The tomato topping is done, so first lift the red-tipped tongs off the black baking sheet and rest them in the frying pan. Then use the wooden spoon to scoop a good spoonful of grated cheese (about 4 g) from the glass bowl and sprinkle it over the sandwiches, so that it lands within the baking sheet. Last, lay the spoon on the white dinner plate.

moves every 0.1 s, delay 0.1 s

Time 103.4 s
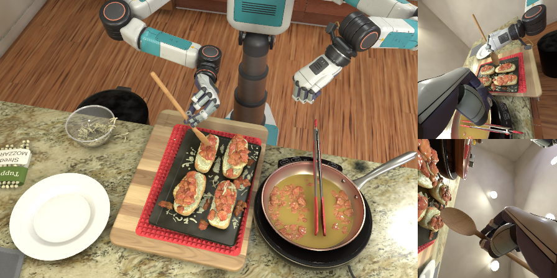C551 R489712440437529428560460431005t515536622i524556621m505557622r492529564l483531556e431695529 L563698447500600500592500539000t522455580i518450619m506463587r491469578l480468571e651678494

hold
hold
hold
hold
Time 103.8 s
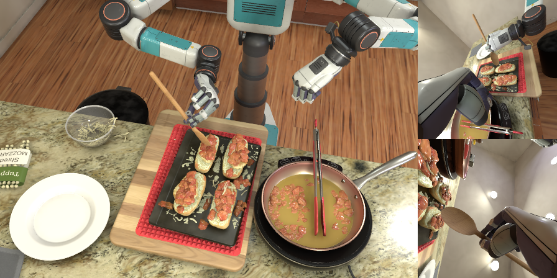C551 R489712440437529428560460431005t515537622i524556622m505557622r492529564l483531556e431695529 L563698447500600500592500539000t522455580i518450619m506463587r491469578l480468571e651678494

hold
hold
hold
hold
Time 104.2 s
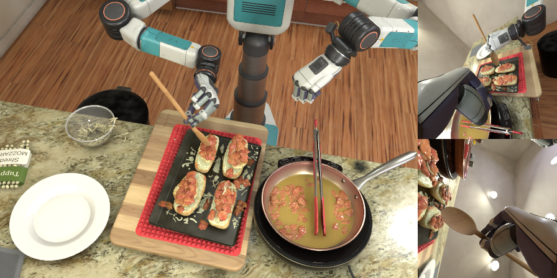C551 R489712440437529428560460431005t515537622i524556622m505557622r492529564l483531556e431695529 L563698447500600500592500539000t522455580i518450619m506463587r491469578l480468571e651678494

hold
R501499501
R500500500
R499500500
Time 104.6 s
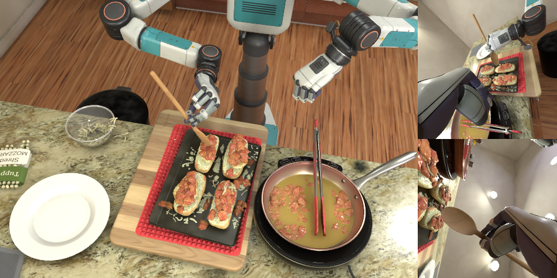C551 R489712440437529428560460431005t515537622i524556622m505557622r492529564l483531556e431695529 L563698447500600500592500539000t522455580i518450619m506463587r491469578l480468571e651678494

L501499501
hold
hold
hold
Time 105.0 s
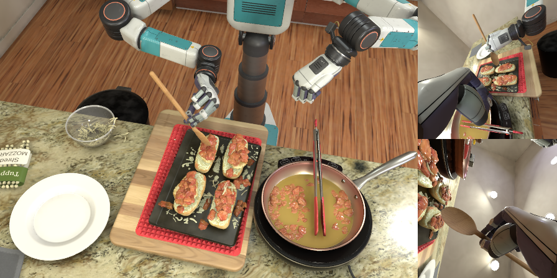C551 R489712440437529428560460431005t515537622i524556622m505557622r492529564l483531556e431695529 L563698447500600500592500538000t522455580i518450619m506463587r491469578l480468571e651678494

hold
hold
hold
hold
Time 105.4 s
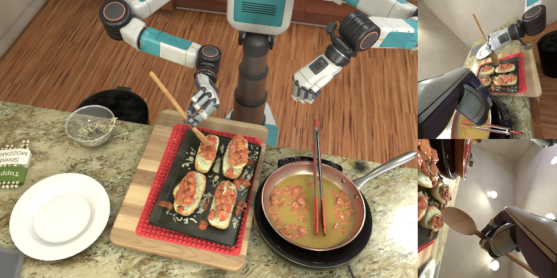C551 R489712440437529428560460431005t515537622i524556622m505557622r492529564l483531556e431695529 L563698447500600500592500538000t522455580i518450619m506463587r491469578l480468571e651678494

hold
hold
hold
hold
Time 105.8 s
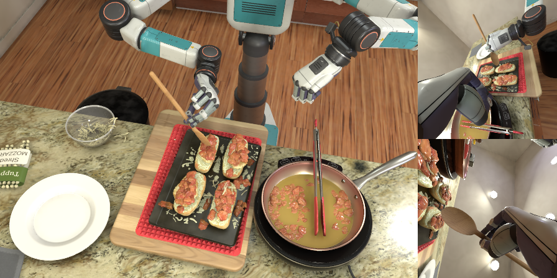C551 R489712440437529428560460431005t515537622i524556622m505557622r492529564l483531556e431695529 L563698447500600500592500538000t522455580i518450619m506463587r491469578l480468571e651678494

hold
R501499501
hold
R500500500 L500500500
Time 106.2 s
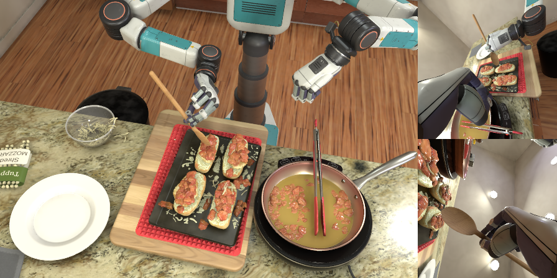C551 R489712440437529428560460431005t515537622i524556622m505557622r492529564l483531556e431695529 L563698448500600500592500538000t522455580i518450619m506463587r491469578l480468571e651678494

R501500499 L500500499
hold
hold
hold
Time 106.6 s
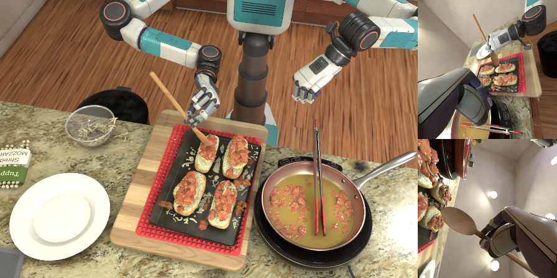C551 R489712440437529428560460431005t515537622i524556622m505557622r492529564l483531556e431695529 L563698447500600500592500539000t522455580i518450619m506463587r491469578l480468571e651678494

hold
hold
hold
hold
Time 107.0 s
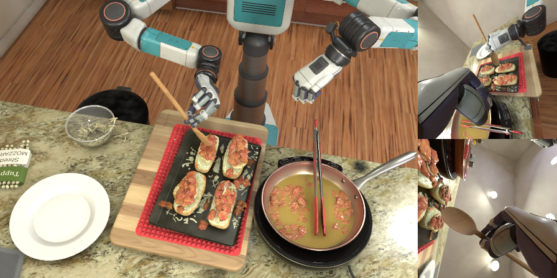C551 R489712440437529428561460431005t515537622i524556622m505557622r492529564l483531556e431695529 L563698447500600500592500539000t522455580i518450619m506463587r491469578l480468571e651678494

hold
hold
hold
hold
